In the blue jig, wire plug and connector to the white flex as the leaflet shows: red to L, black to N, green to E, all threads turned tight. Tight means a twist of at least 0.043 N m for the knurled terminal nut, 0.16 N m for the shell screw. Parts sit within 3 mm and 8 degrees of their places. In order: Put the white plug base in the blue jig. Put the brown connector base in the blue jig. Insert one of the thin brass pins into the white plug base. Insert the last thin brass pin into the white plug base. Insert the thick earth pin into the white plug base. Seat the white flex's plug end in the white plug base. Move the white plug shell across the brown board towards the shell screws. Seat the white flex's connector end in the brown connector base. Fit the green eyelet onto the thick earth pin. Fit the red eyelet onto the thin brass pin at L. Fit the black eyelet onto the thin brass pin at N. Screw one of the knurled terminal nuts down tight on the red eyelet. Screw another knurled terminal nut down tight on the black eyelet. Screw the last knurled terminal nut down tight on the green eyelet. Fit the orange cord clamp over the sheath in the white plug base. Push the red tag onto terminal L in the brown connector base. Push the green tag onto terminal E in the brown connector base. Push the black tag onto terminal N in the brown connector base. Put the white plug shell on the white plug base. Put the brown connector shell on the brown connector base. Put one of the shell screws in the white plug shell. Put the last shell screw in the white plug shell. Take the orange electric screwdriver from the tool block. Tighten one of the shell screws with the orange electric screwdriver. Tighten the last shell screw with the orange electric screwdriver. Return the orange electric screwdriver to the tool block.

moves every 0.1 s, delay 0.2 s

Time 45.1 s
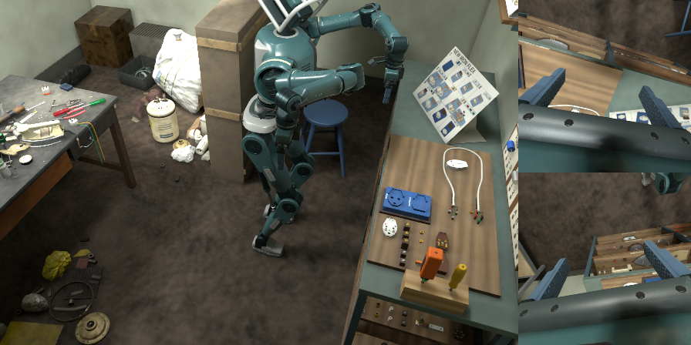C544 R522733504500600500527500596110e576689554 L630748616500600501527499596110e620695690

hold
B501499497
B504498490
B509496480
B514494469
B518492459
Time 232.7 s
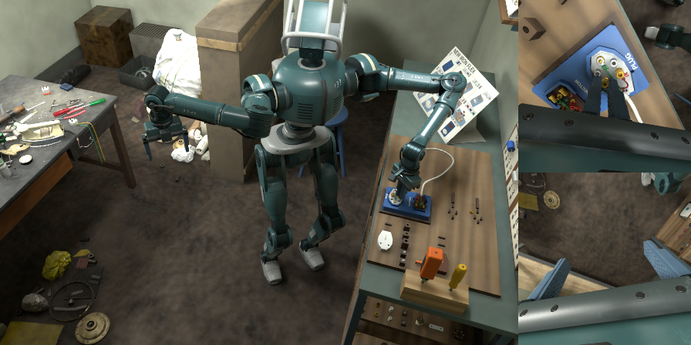C544 R427733507500600500594500535110e499688493 L634800524501600500484501599011e675712577

hold
hold
hold
hold
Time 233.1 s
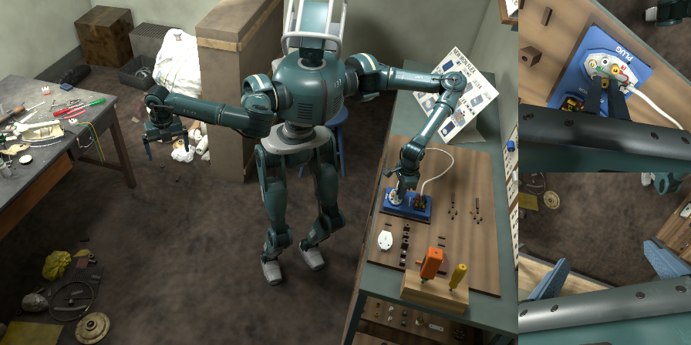C544 R426733507500600500594500535110e499688493 L634800524500600500491500600011e675712577

L500500500500519500500
L500500500500538500500
L500500500500546500500
L500500500500546499500e499497498
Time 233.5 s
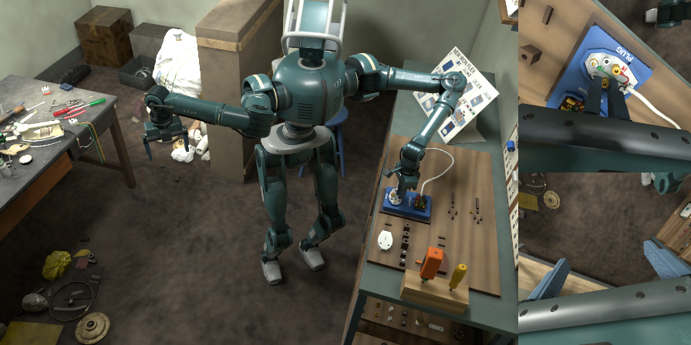C544 R426733507500600500594500535110e499688493 L634800524500600500509500600011e675712577

L500500500500546499500
L500500500500547499500
L500500500500547500500
L500500500500544500500
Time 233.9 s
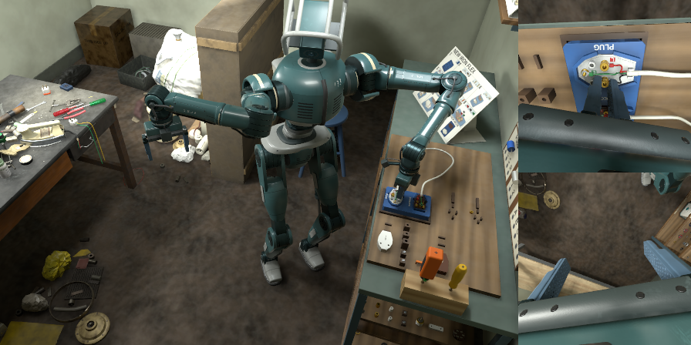C544 R426733507500600500594500535110e499688493 L634800524500600500569500572011e675712577

L500500500500528499500e500497500
hold
hold
hold
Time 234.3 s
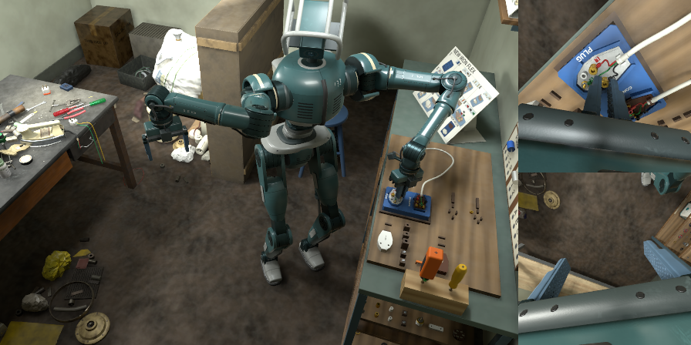C544 R426733507500600500594500535110e499688493 L634800524500600499595500530011e675711577

L500500500500500500505
hold
hold
hold
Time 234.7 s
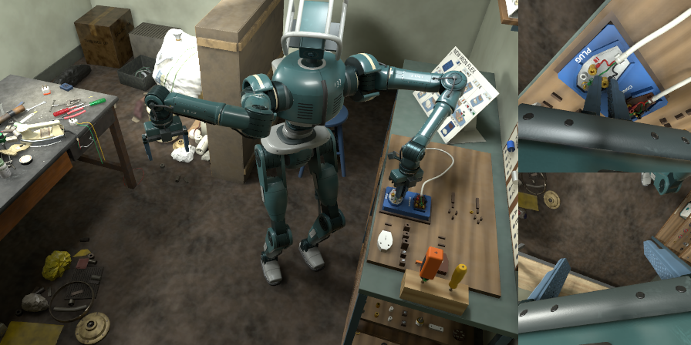C544 R426733507500600500594500535110e499688493 L634800524500600500596500530016e675711577

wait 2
L501490500
L504482500500499500505
L520483497500495500500
L537490494500491500500
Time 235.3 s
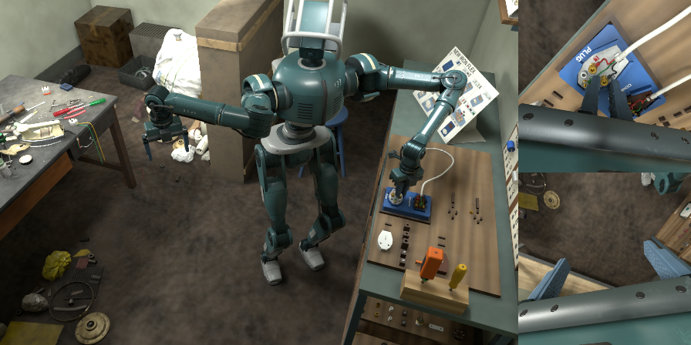C544 R426733507500600500594500535110e499688493 L635796523500600499595500530017e675710578

L547496492500489500500
L550499493500489500500e504500514
L550500493500489500500
L551500492500489500500
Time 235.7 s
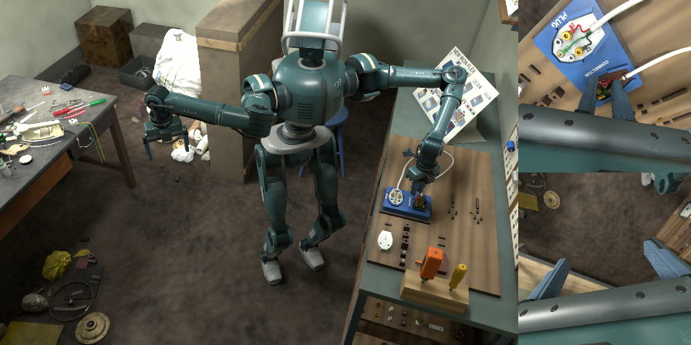C544 R427733507500600500594500535110e499688493 L652794521500600500590500544021e678710586

L550501493500488500500
L550500492500488500500
L550499492500489500500
L550500493500489500500
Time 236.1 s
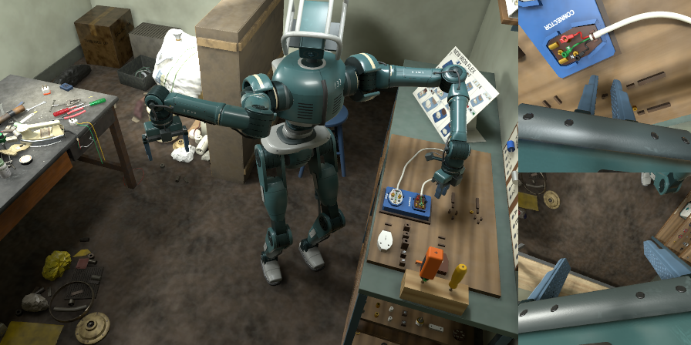C544 R426733507500600500594500535110e499688493 L674794517500600500581501559021e678712588

L550500493500488499500
L548502493500489499500e496505485
L538509493500491500500e494505482
L527517495500494500500e495511482
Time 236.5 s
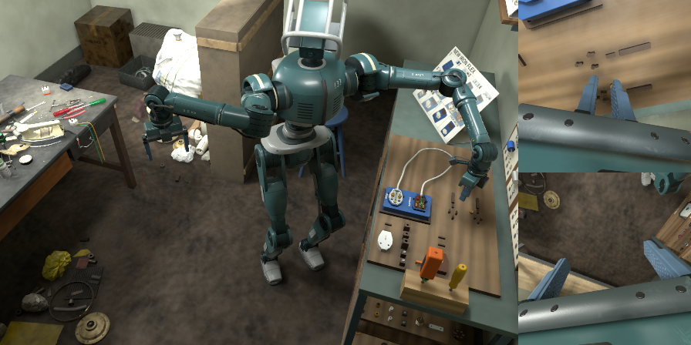C544 R426733507500600500594500535110e499688493 L695794514500600500570500571021e677714583

L514520497500497499500
L505519500
L500515500
L500511500
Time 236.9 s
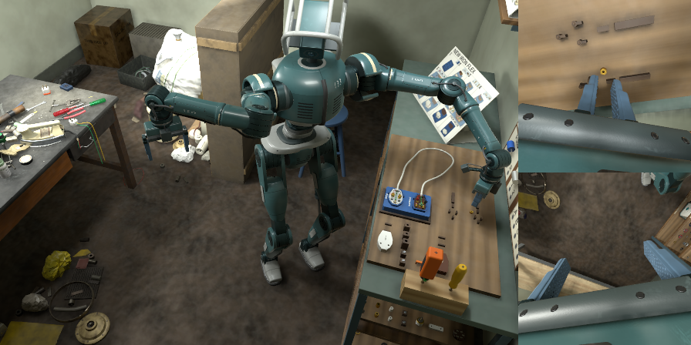C544 R426733507500600500594500535110e499688493 L702802513500600500566500575021e676719578

L500506500
hold
hold
L498505500
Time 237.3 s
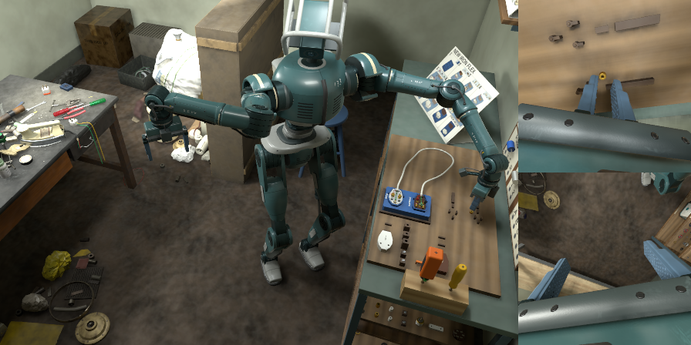C544 R426733507500600500594500535110e499688493 L702805513500600500566500575021e675720577

L497510500
L497513499
L499512499
L499510500
L499508500
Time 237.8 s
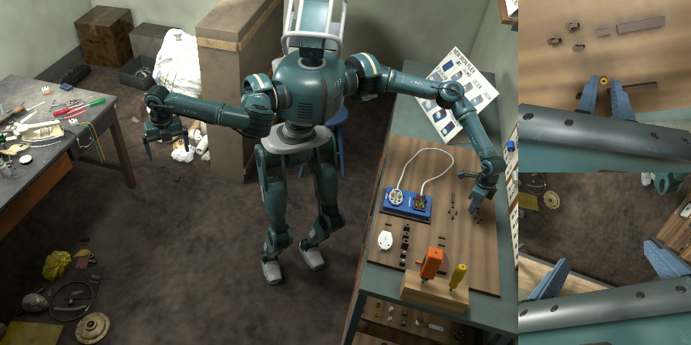C544 R426733507500600500594500535110e499688493 L701809513500600500566500575021e675722576

L500504500
hold
hold
L500500500500499500487
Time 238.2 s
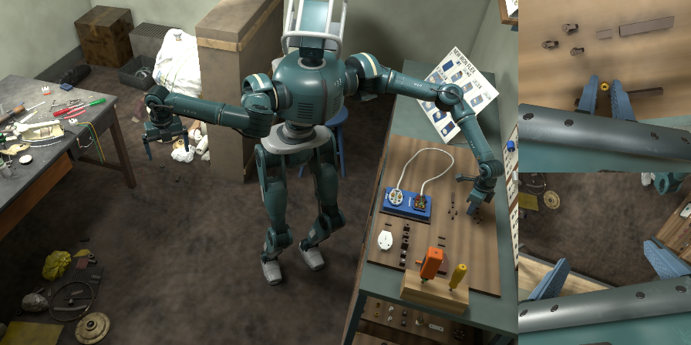C544 R426733507500600500594500535110e499688493 L701811513500600500566500575021e674723575

hold
hold
hold
hold
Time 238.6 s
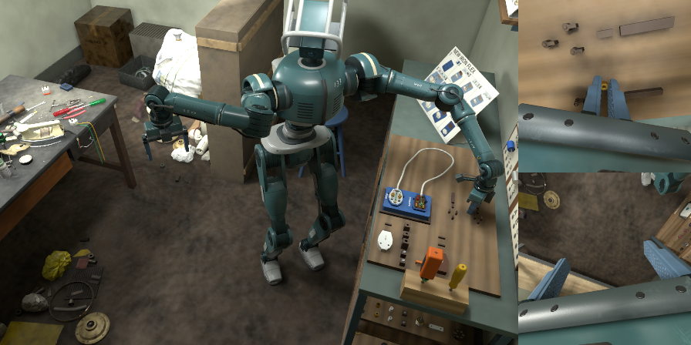C544 R426733507500600500594500535110e499688493 L701811513500600500566500576011e674723575

hold
L500490501
L500478501
L497466500
L493462500500498500500
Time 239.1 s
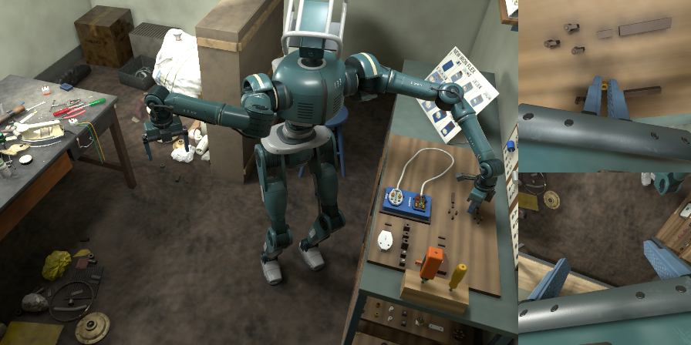C544 R427733507500600500594500535110e499688493 L701807513500600500566500576011e675721577

L487469501500484500500
L482480502500468501500e502483509
L477491502500457501500
L473496502500453501500
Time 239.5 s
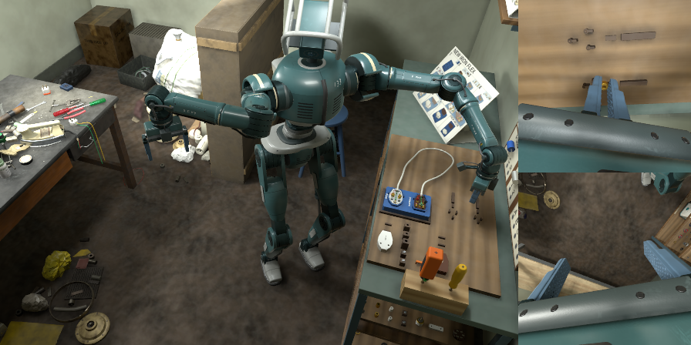C544 R426733507500600500594500535110e499688493 L696794514500600500547500588011e677714582

L471499502500451501500e502499508
L471499502500451501500e502501507
L470500502500451501500e501498506
L469500503499451501500e500494502
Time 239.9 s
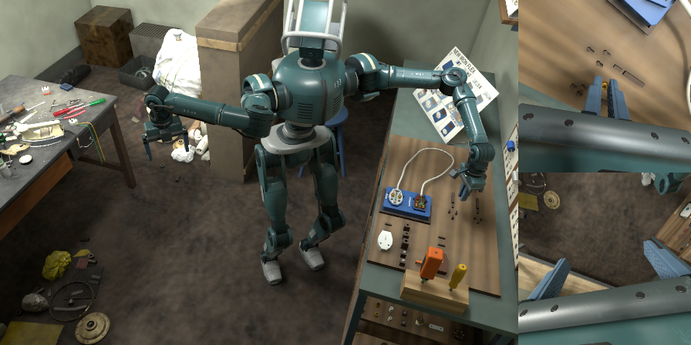C544 R426733507500600500594500535110e499688493 L683793515500600500470500595011e678712585

L469500503499450501500e500495502
L469500502500451501500e499496498
L470500502500451501500e499498497
L469500502500451501500e500504498
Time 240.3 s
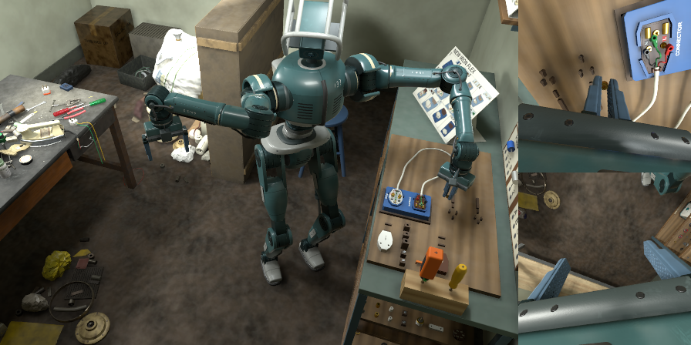C544 R426733507500600500594500535110e499688493 L671793516500600499420500560011e677710585

L469500502500451501500
L470501503500451501500
L470500502500451501500
L469500502500450502500
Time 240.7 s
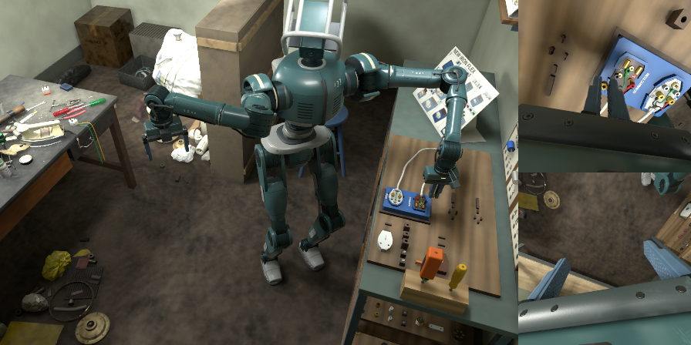C544 R426733507500600500594500535110e499688493 L658793517500600500400500493011e677710584

L469500502500451501500e496494490
L469500503500451501500
L469499502500451501500
L470500503500451501500
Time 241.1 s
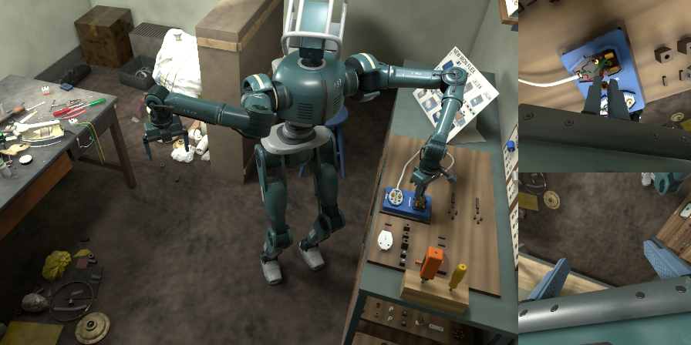C544 R426733507500600500594500535110e499689493 L644793518500600500436500423011e676709580

L471501503500452501500
L473501502500456501500e493497485
L479504501500467501500
L487508501500479501500
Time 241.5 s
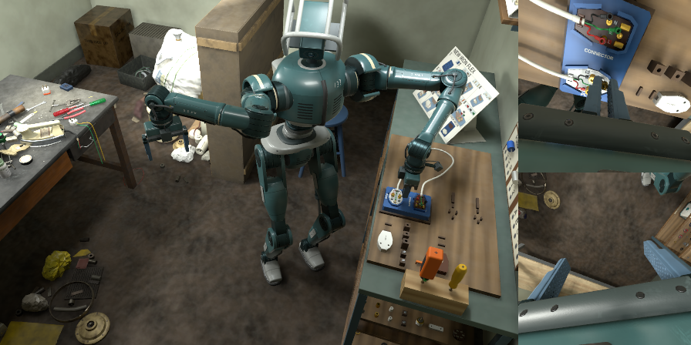C544 R426733507500600500594500535110e499688493 L633793519500600500491500400011e674708574

L494511501500489501500
L498510500
L500506500
hold
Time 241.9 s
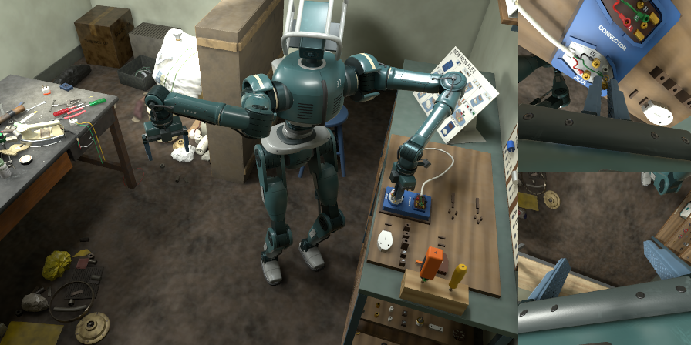C544 R427733507500600500594500535110e499688493 L629797519499600499511500401011e672710572

hold
L500501500
L500502499500500499500
L501504498
L501505498
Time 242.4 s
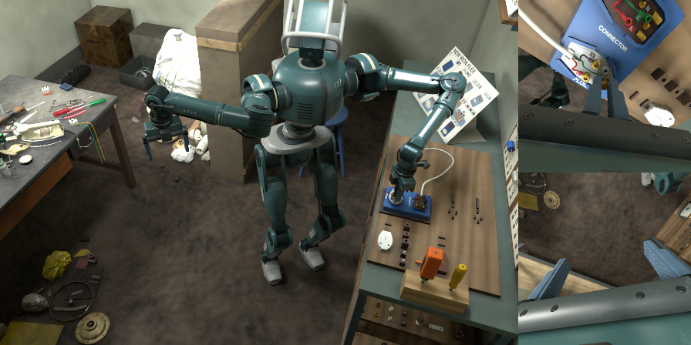C544 R426733507500600500594500535110e499688493 L629798519500600499511499401011e672710571

L500506499
hold
L500501500500499500500
L500500500500500500500
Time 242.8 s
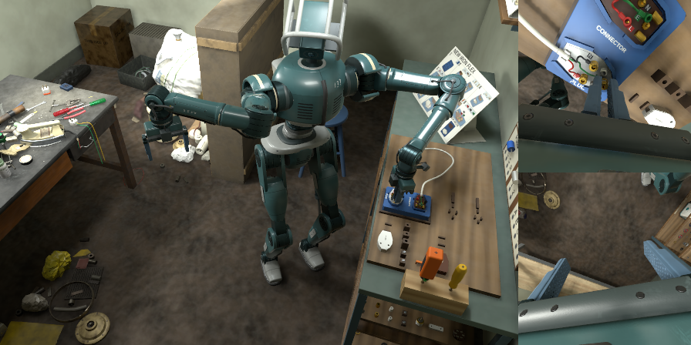C544 R426733507500600500594500535110e499688493 L630800518500600499511499401011e672711570

hold
hold
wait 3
L500500500501523500500
L500500499501547499500
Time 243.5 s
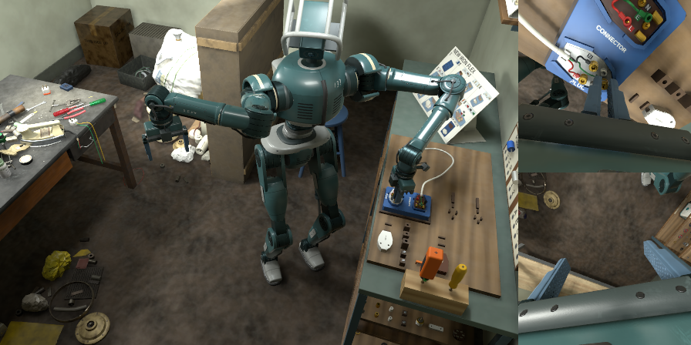C544 R426733507500600500594500535110e499688493 L629800518500600499511499401011e672711570

L500500499500557499500
L499500499500558499500e498497497
L499500499500559499500
L499500499500558499500
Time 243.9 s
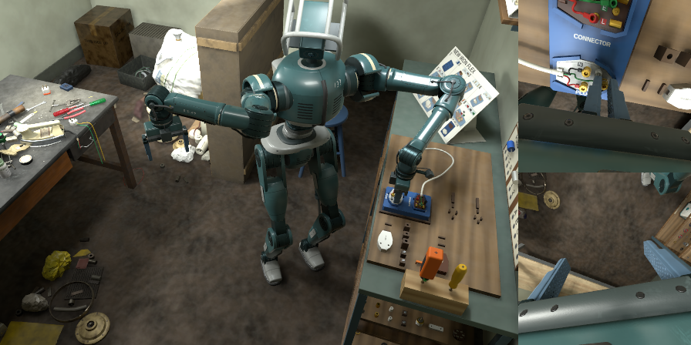C544 R426733507500600500594500535110e499688493 L629800517500600500440500420011e672711570

L499500500500558499500
L499500500501558499500e499499498
L499501500501558499500
L499501501500558499500e499496499
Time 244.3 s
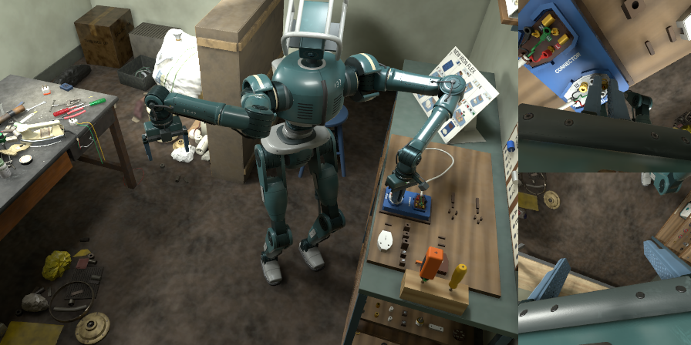C544 R426733507500600500594500535110e499688493 L629800517500600500402500482011e671711569

L498500501500559500500
L499500502501559499500
L499500502500558499500
L499500502500558499500e500498500
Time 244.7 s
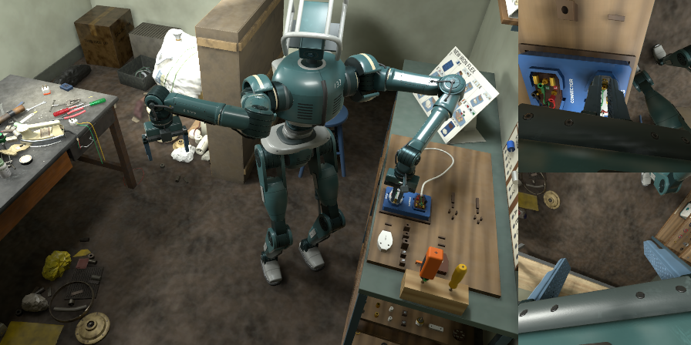C544 R426733507500600500594500535110e499689493 L628800517500600500422500562011e671710569

L500500502501558499500
L500500502501558499500
L500501502500558499500e499498499
L501500502500558499500
